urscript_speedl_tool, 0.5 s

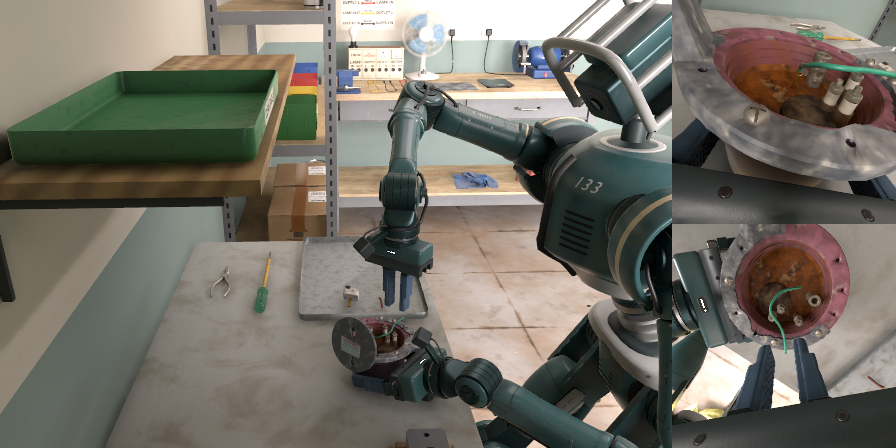R 105 558 954, 0 100 0, -81 0 59, 20. L 71 679 926, -73 29 61, 64 -2 77, 99. Base. Camera 703, 0 39 92, 100 1 0

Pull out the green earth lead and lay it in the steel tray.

speedl(in_tool([0.002, -0.001, 0.021, 0.00, 0.00, 0.00]), a=5) # right
rq_move(209) # right
speedl(in_tool([0.000, 0.000, 0.000, 0.00, 0.00, 0.00]), a=5) # left
rq_move(49) # left
set_base([0.000, 0.000, 0.000])
